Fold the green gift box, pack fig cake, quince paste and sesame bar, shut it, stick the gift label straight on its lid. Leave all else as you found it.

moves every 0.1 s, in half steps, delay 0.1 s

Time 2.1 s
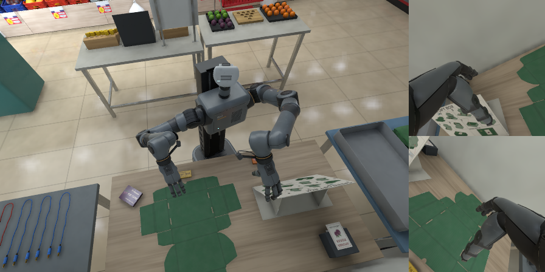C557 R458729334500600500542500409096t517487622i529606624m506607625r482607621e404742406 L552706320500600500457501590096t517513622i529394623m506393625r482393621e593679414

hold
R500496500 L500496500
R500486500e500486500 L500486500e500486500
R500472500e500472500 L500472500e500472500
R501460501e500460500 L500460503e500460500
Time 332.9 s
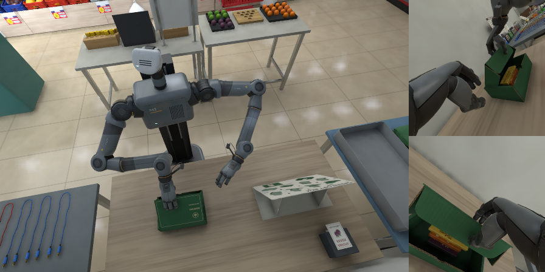C557 R452758319503599485515485402041t516518623i526574625m506576624r485572621e358732364 L513756343469585458551553568031t517477623i526430625m506429624r487460567e565701459

R497508509473502496500r500499500
R496512516463502495500r500499500e481508517
R496514518463500495500r500498499
R497512511476500496500
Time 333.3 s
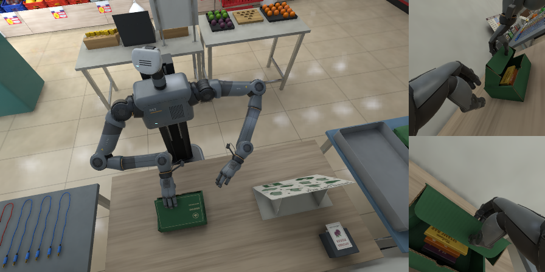C557 R451759321505593465514464408036t516521623i526573625m506574625r485572621e355733367 L513756343468585458551553568031t517477623i526430625m506429624r487460567e565701459

hold
Rr500499500
R500504497500500500500
R499506499497500500500
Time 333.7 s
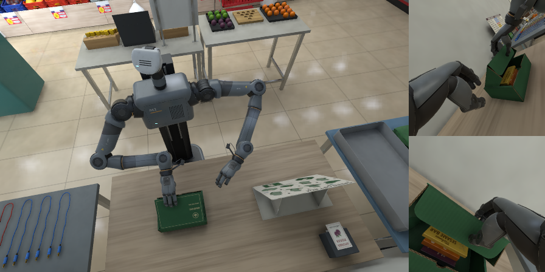C557 R451759322507591458513458410035t516521623i526573624m506574625r485572621e354734368 L513756343469585458551553568031t517477623i526430625m506429624r487460567e565701459

R499516501487500499500
R499530504476500496500
R497536511469500495500
R496538516467500494500
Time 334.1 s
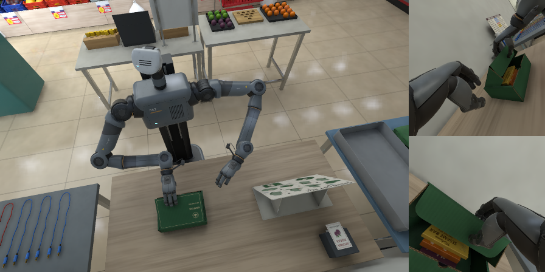C557 R451762323508585447513447416035t516521623i526573624m506574625r485572621e353735370 L513756343469585458551553568031t517477623i526430625m506429624r487460567e565701459

R496536516467500494500t501505499i500496499m500497499
R498534514470500496500e504510510
R499528510480500498500i500496500e504506504
R499520504496500499500t501503500i500497500m500498500
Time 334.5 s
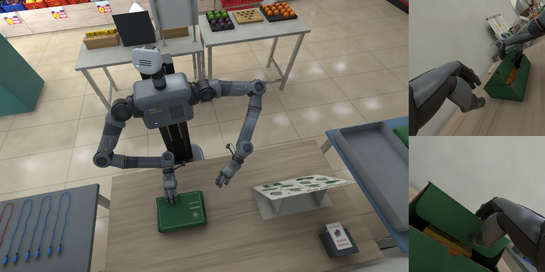C557 R451769326511570430511429431034t516522623i526572624m506573624r485572621e353739374 L513756343469585458551553568031t517477623i526430625m506429624r487460567e565701459

R497508506510500501500t500501500i500499500m500499500r500499500
R499500507523500502500t499500500i500501500m500501500r500501500
R500500508527500504500t500500499i500501500m500501500
R499502510528500505500t500502500i500499500
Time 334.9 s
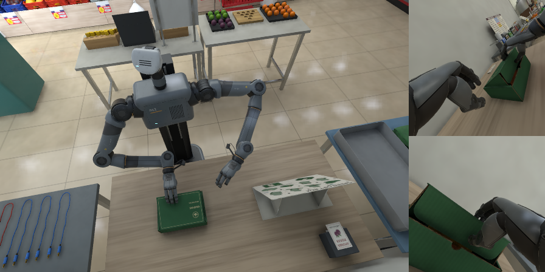C557 R450770327511577437512436424040t515518623i526575625m506575625r485573621e353739375 L513756343468585458551553568031t517477623i526430625m506429624r487460567e565701459

R499504510526500505500t501502500i500499500m500499500r500500499
R499506510524500504500t501500500i500501499m500502499r500503500
R499508510521500504500t501494500i501507499m500507499r499510500e498496496
R497512511518500504500t500497500i500503499m500502499r500504500e498496496
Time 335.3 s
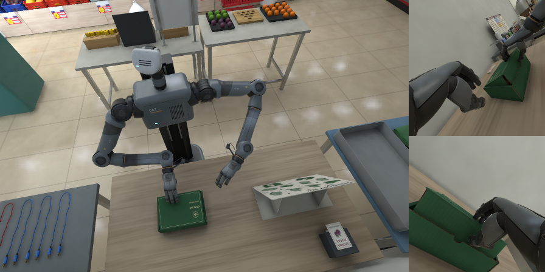C557 R450771330508588452514452413044t516518623i526578624m506579625r485576621e352739375 L513756343468585458551553568031t517477623i526430625m506429624r487460567e565701459

R497516509517500502500t500493500i501506500m500505500r499506500
R499520504516500501500t500496500m500502500r500502500
R500522503511500503500t501494500i501507500m500506500r499506500
R499522501509500503500i500503500
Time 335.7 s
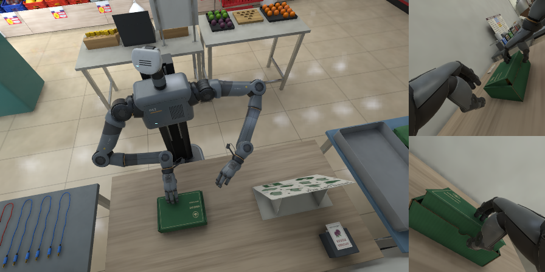C557 R450775332506593463515462409058t516511623i527585624m506586624r484583621e352739375 L513756343469585458551553568031t517477623i526430625m506429624r487460567e565701459

R500522500506500500500i500500501r500503500
R501520499
R500518500t500499500i500498500m500500501
R499514499m500499501
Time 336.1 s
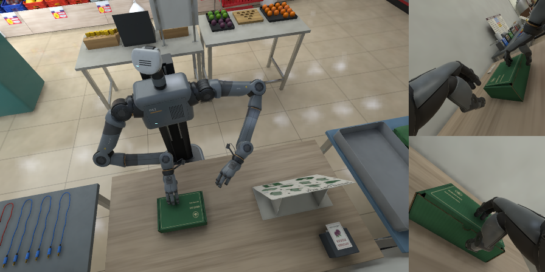C557 R450779332506594466515465407063t517508623i527587625m506590624r484586621e352740376 L513756343469585458551553568031t517477623i526430625m506429624r487460567e565701459

R499512499m500498501
R500510500i500499500
Rm500497500
Rm500497500
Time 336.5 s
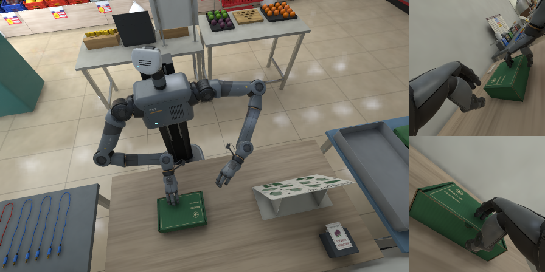C557 R450781332506594465515465408063t517507624i527586625m506589625r484586621e352740376 L513756343469585458551553568031t517477623i526430625m506429624r487460567e565701459

Rm500496500
Ri500501500
R500500500m500495500
R500488500
R499472499m500495500e500490489
R496454499m500499500
R487448499501496501500t500503500i500497500m500497500r500497500
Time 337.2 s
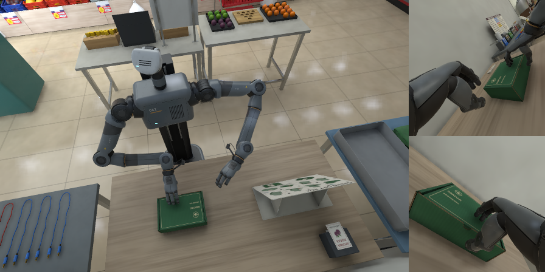C557 R449778332506594466515465407061t517507624i527586625m506585625r484586621e352739375 L513756343469585458551553568031t517477623i526430625m506429624r487460567e565701459

R472460501506480506500t500509500i499491500m500492500r501492500
R456478502510464510500t500512500i499488500m500488500r501488500
R446488504513456510500t500511500i499488500m500487500r501488500e411404509
R448488505513452510500t500510500i499488500m500487500r501488500e415390513
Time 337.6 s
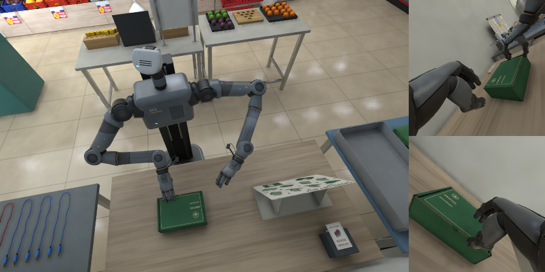C557 R444770332507595471529470409046t517515624i526578625m506577625r485579621e342730375 L513756343468585458551553568031t517477623i526430625m506429624r487460567e565701459

R449486504513452510500t500509500i499488500m500487500r501488500e428384520
R451486505513454510500t500510500i499488500m500492500r501488500e443382523
R451488505513454510500t500510500i499495500m500494500r500494500e455382524
R448488505513452510500t500509500i500495500r500495500
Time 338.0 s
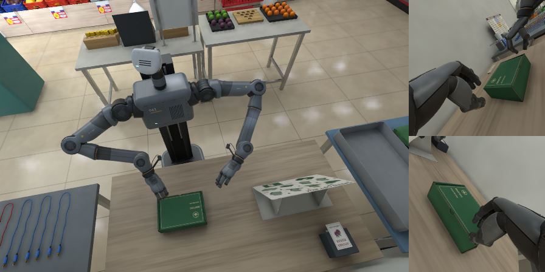C557 R433768334507598482561481423018t517527624i525563625m506561625r486563621e327706379 L513756343468585458551553568031t517477623i526430625m506429624r487460567e565701459

R446488504513452510500t500506498i500494499m500495499
R448488503513454510500t500501500i500497500m500499500
R453488503513458510500t500504499i500498499m500499499
R459490502512462508500t501512496i500494497m500497498
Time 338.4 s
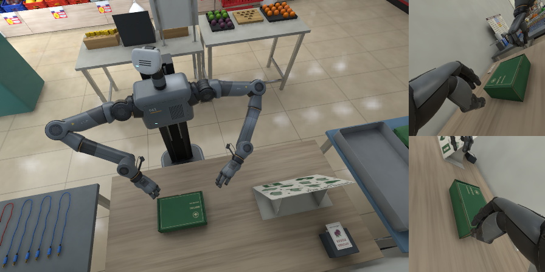C557 R421766336504600494585493448004t517536623i524556624m506557625r486558621e322684384 L513756343469585458551553568031t517477623i526430625m506429624r487460567e565701459

R470492502509472505500t500499500i500501500m500501500
R484496502504486504500t500496502
hold
hold
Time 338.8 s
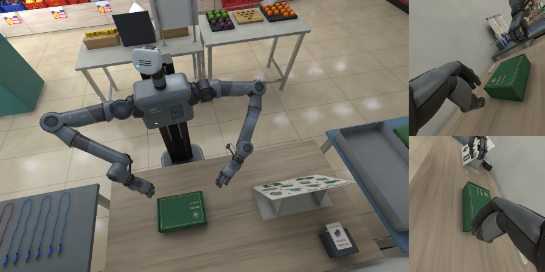C557 R415764336501600500594499466002t517537623i524556624m506557624r486558621e323676385 L513756343469585458551553568031t517477623i526430625m506429624r487460567e565701459

hold
hold
L497498497499498504500
L494496492496494507500
L494492486495488511500
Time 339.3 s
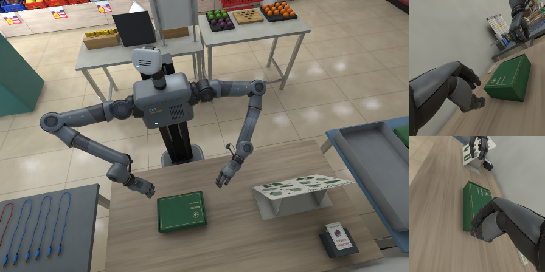C557 R415764336500600500594500466005t517536624i524557624m506558625r486558621e323676385 L512756343468585457550553568031t517477623i526430625m506429624r487460567e565702459

L495490482495484517500e489544512
L497490480495480523500e485552516
L504494482496474527500e475566523
L512500487499470530500e465576533
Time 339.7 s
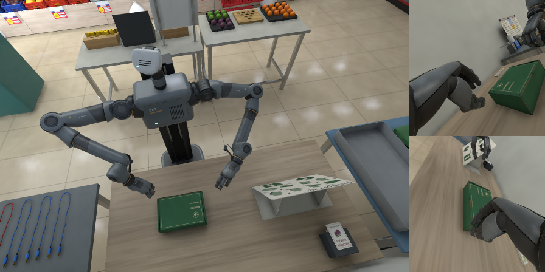C557 R415764336500600500594500466005t517536624i524557624m506558625r486558621e323676385 L511753339463578450534561571031t517477623i526430625m506429624r487460567e562711461

L520508494504468531500e456580541
L526520505508466532500e442584549
L530530521511468535500e429580557
L531538535515470536500e417576564
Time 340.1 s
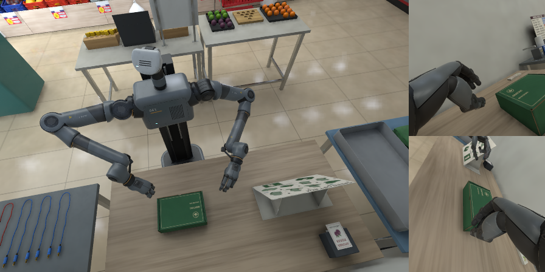C557 R415764336500600500594500466005t517536624i524557624m506558625r486558621e323676385 L515755337457570443502564577031t517477623i526430625m506429624r487460567e553727469

L525540549518474536500e405568567
L520538560515480536500e394556568
L514532569511484535500e388544568
L509522575506488534500e385532562
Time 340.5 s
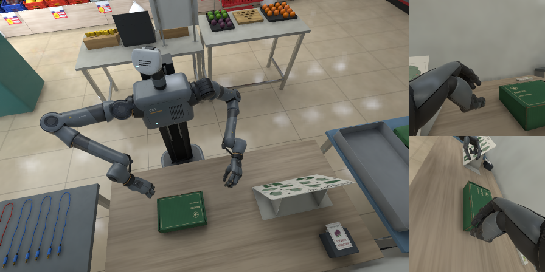C557 R415764336500600500594500466005t517536624i524557624m506558625r486558621e323676385 L521763347450564442470550581031t517477623i526430625m506429624r487460567e534741484

L508510579502490530500e387518558
L503498578496492524500e392504549
L503490575492492520500e398496541
L506482569488492516500e406492532
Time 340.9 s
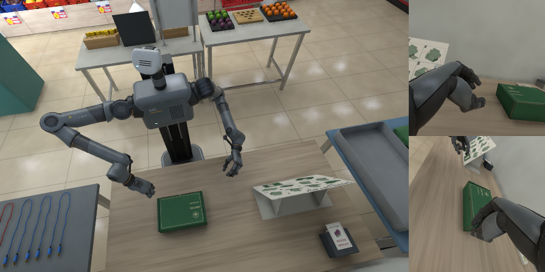C557 R415764336500600500594500466005t517536624i524557624m506558625r486558621e323676385 L522765364442552438453540578031t517477623i526430625m506429624r487460567e509745496

L507478562488492510500e419488525
L505476552487494507500e434488517
L507480542490494504500e448488511
L505484530492496503500
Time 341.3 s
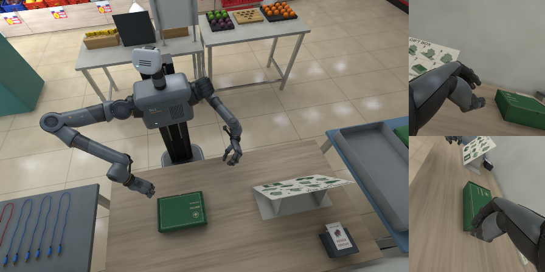C557 R415764336500600500594500466005t517536624i524557624m506558625r486558621e323676385 L524761378442541430444543571031t517477623i526430625m506429624r487460567e490742502

L503490517493498502500
L502496507
hold
L500500500
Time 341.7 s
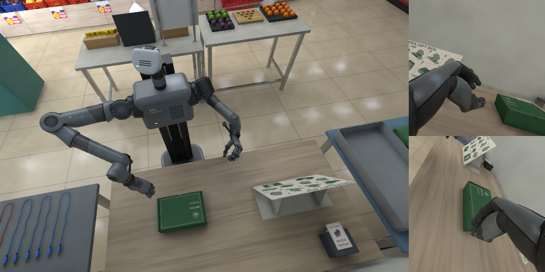C557 R415764336500600500594500466005t517536624i524557624m506558625r486558621e323676385 L524758383444538426442546568031t517477623i526430625m506429624r487460567e484741503

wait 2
B500500498
B500500493
B500500486
B500500478
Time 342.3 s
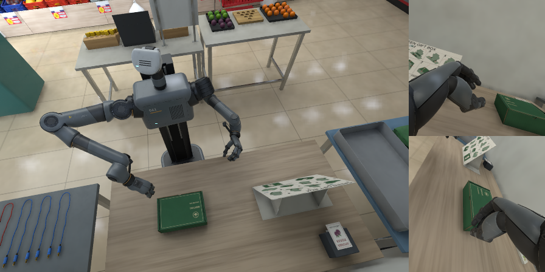C557 R414764336500600500594500466005t517536624i524557624m506558625r486558621e322676386 L524758382443537427443545568031t517477623i526430625m506429624r487460567e485741503

B500500472
R497500500 B500500466
B500500461
L499500499 B500500455
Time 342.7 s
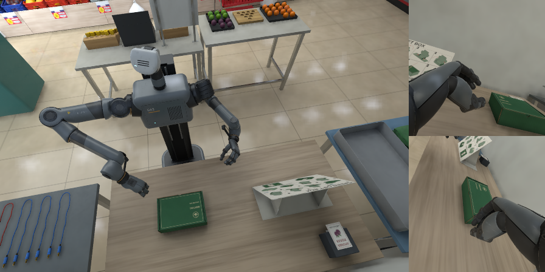C557 R405764338500600500591500459005t517536624i524557624m506558625r486558621e318676395 L518758375437537432448545573031t517477623i526430625m506429624r487460567e489741499

B500500451
B500500445
B500500440
B500500435
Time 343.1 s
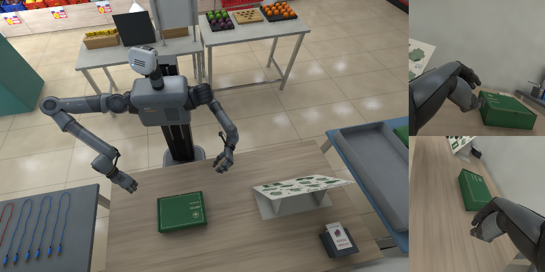C557 R389764344500600500584500446005t517536624i524557624m506558625r486558621e311676413 L506758364428537442459545579031t517477623i526430625m506429624r487460567e495741490

R499500501 B500500431
B500500427
B500500423
B500500420
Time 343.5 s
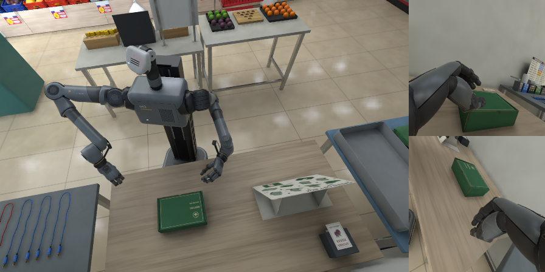C557 R368764356500600500571500430005t517536624i524557624m506558625r486558621e306676439 L487758351418537458476545586031t517477623i526430625m506429624r487460567e502741477

B500500419
B500500417
B500500415
B500500415
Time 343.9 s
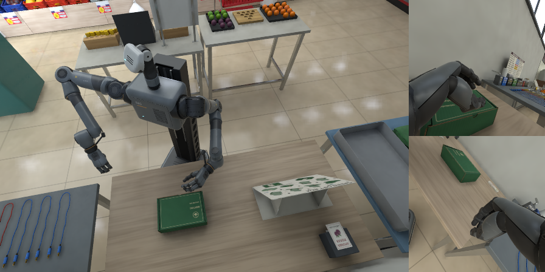C557 R347764375500600500552500415005t517536624i524557624m506558625r486558621e307676471 L461758341410537479498545589031t517477623i526430625m506429624r487460567e506741460

B500500413
B500500413
B500500414
B500500415
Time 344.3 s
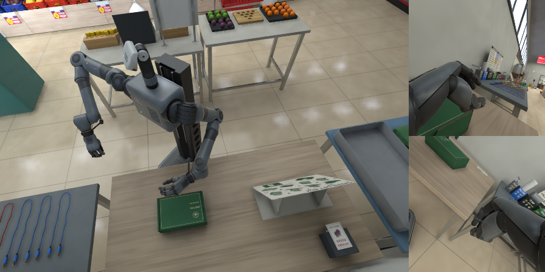C557 R330764400500600500529500404005t517536624i524557624m506558625r486558621e316676503 L432758338407537502521545587031t517477623i526430625m506429624r487460567e506741442

B500500418
L500500500 B500500420
B500500423
B500500425
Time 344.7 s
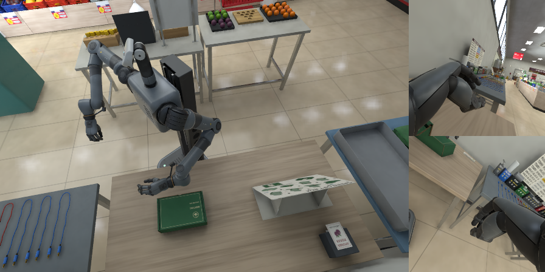C557 R321764427500600500504500400005t517536624i524557624m506558625r486558621e332676531 L405758343411537525541545579031t517477623i526430625m506429624r487460567e502741424

B500500429
B500500433
B500500438
B500500443
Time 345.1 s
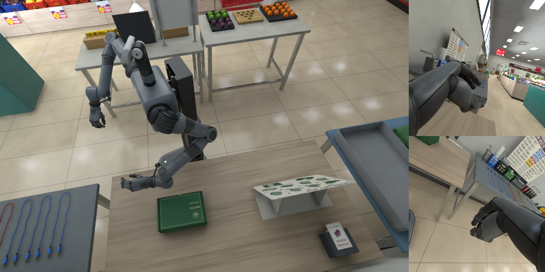C557 R319764453500600500482500402005t517536624i524557624m506558625r486558621e352676551 L382758352418537544557545568031t517477623i526430625m506429624r487460567e495741410

B500500448
B500500453
B500501458
L501500499 B500501465
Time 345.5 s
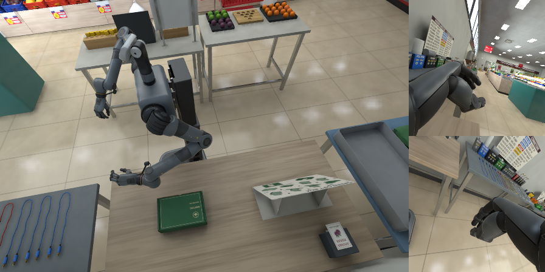C557 R320764471500600500467500406005t517536624i524557624m506558625r486558621e369676563 L367758361427537557568545558031t517477623i526430625m506429624r487460567e487741401

R500500497 B501501470
B501501476
L500500500 B500501483
L501500499 B500501490
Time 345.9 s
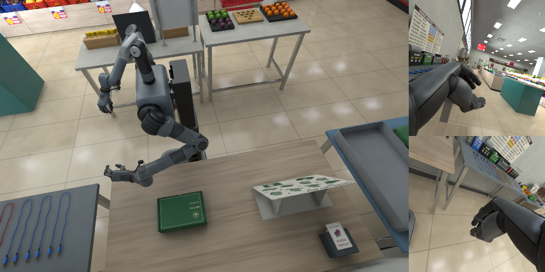C557 R323764482500600500458500409005t517536624i524557624m506558625r486558621e379676569 L359758368432537563573545551031t517477623i526430625m506429624r487460567e482741397

R501498499 B499501496
B496501500
B491501501
B485501502
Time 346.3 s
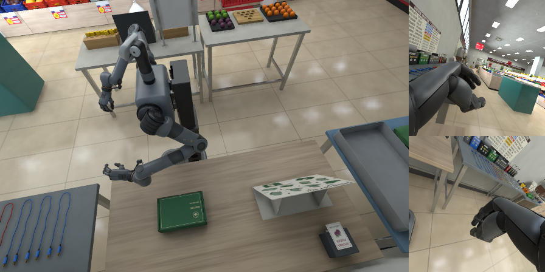C557 R324764484500600500456500410005t517536624i524557624m506558625r486558621e383676570 L358758370433538565574545550031t517477623i526430625m506429624r487460567e482741396

B478500502
B471500504
B464500504
B458500503
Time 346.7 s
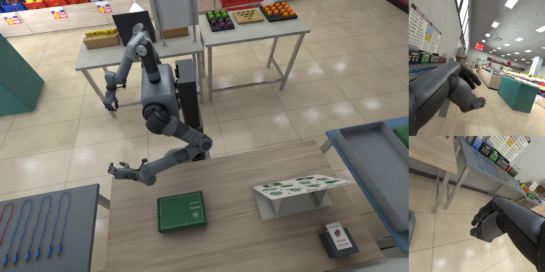C557 R333764486500600500456500410005t517536624i524557624m506558625r486558621e392676571 L366758371434538565574545550031t517477623i526430625m506429624r487460567e490741397

B453500503
B449500503
B444500503
B439500503
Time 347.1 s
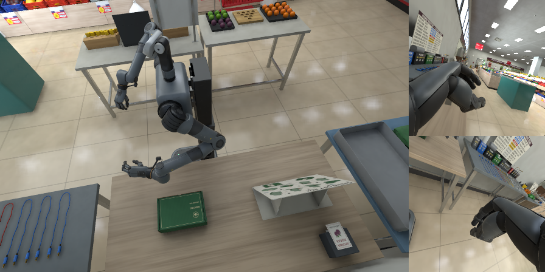C557 R352764489500600500456500410005t517536624i524557624m506558625r486558621e411676574 L386758374434537565574545550031t517477623i526430625m506429624r487460567e510741400

B437499503
B433499502
B431499501
B428500499
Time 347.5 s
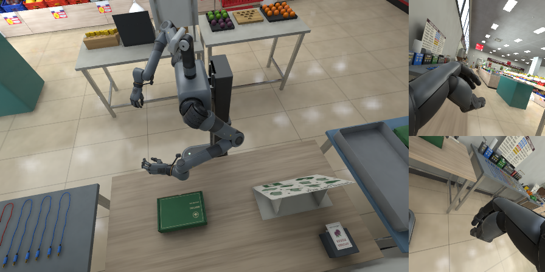C557 R379764492500600500456500410005t517536624i524557624m506558625r486558621e438676578 L413758378433537564574545550031t517477623i526430625m506429624r487460567e537741405

B427500500
B427500500
B427499501
B428500500
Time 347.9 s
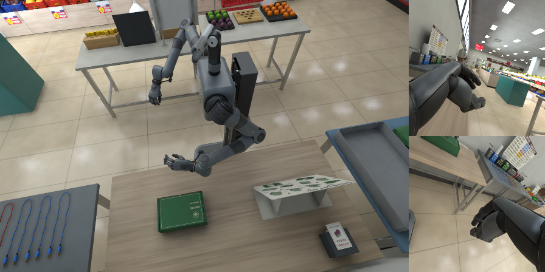C557 R411764498500600500456500410005t517536624i524557624m506558625r486558621e469676583 L445758383433537564574545550031t517477623i526430625m506429624r487460567e569741410

B430500499
B431500499
B433500500
B436500499
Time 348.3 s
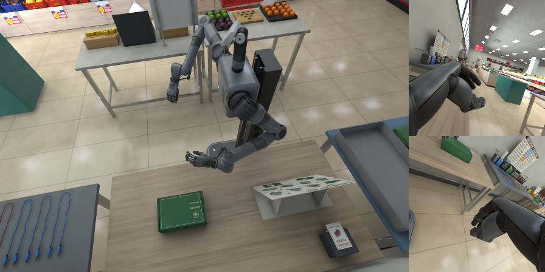C557 R441764502500600500456500410005t517536624i524557624m506558625r486558621e500676588 L475758388433537564574545550031t517477623i526430625m506429624r487460567e599741415

B439500499
B444500500
B449500500
B454500500
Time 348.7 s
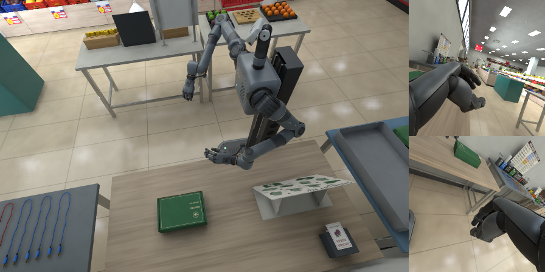C557 R468764507500600500456500410005t517536624i524557624m506558625r486558621e526676592 L502758392433537565574546550031t517477623i526430625m506429624r487460567e625741419

B460500500
B465500500
B471500500
B478500500
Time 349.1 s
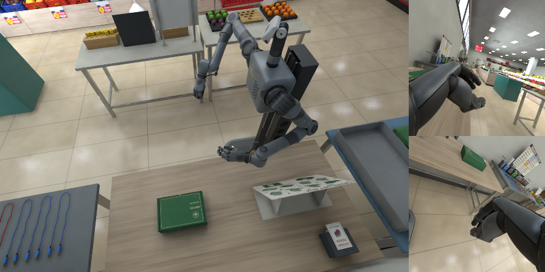C557 R486764510500600500456500410005t517536624i524557624m506558625r486558621e544676595 L520758395433537565574546550031t517477623i526430625m506429624r487460567e643741421

B484500500
B490500500
hold
B500500504
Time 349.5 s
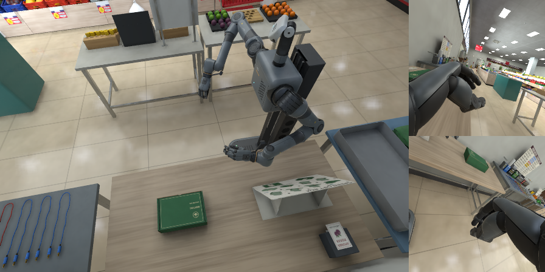C557 R493764511500600500456500410005t517536624i524557624m506558625r486558621e552676596 L527758396433537564574546550031t517477623i526430625m506429624r487460567e651741423

B501500512
B500500523
B500500532
B500500540
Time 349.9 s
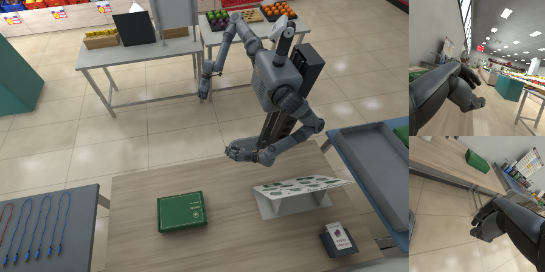C557 R492764507500600500459500409005t517536624i524557624m506558625r486558621e548676595 L530758394431538562572545552031t517477623i526430625m506429624r487460567e653741424

R500500497 L501500499 B500500547
R497500497500498500500 L501500499 B500500554
R499500499 B500500560
B500500566
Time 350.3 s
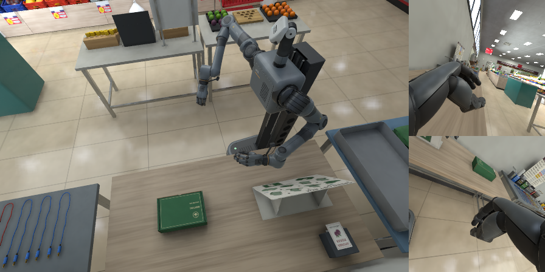C557 R489764491500600500473500404005t517536624i524557624m506558625r486558621e532676585 L542758384423537552564545562031t517477623i526430625m506429624r487460567e660741431

B500500570
R501500499 B500500575
B500500579
B500500581
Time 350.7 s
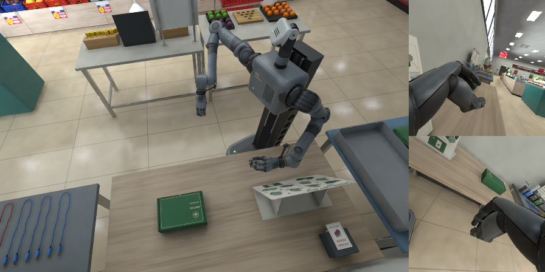C557 R489764466500600500494500400005t517536624i524557624m506558625r486558621e511676568 L563758373414537535550545574031t517477623i526430625m506429624r487460567e668741444

B500500582
B500500583
B500500584
B499500583
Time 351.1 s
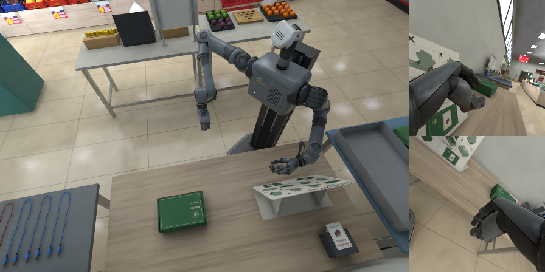C557 R495764438500600500518500402005t517536624i524557624m506558625r486558621e492676542 L590758366408537513530545584031t517477623i526430625m506429624r487460567e674741461

B499500580
B500500577
B500500573
B500500568
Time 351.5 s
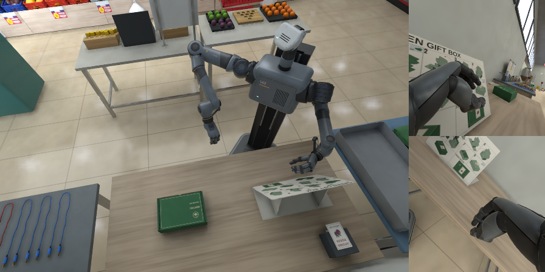C557 R508764413500600500541500409005t517536624i524557624m506558625r486558621e480676513 L617758366408537491509545589031t517477623i526430625m506429624r487460567e677741478

B500500562
B500500556
B500500550
R499500501 B500500542
